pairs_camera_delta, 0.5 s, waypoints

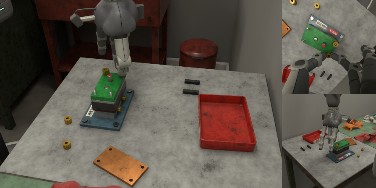R -53 -72 765, 2 80 60, -26 -58 77, 11, tips 0 -19 175, 30 101 174, 0 16 177, -30 99 175. Base. Camera 512, -3 -80 -60

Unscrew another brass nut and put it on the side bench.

position x=-1 y=-2 z=-1 rotation rx=-1.0 ry=-30.6 rz=-23.1 grip=-11 thumb thumb_x=+0 thumb_y=+10 thumb_z=-4 index index_x=+0 index_y=-6 index_z=+2 middle middle_x=+0 middle_y=-13 middle_z=-5 ring ring_x=+0 ring_y=-4 ring_z=+1 | base forward=+0 left=+0 turn_left=+0.0
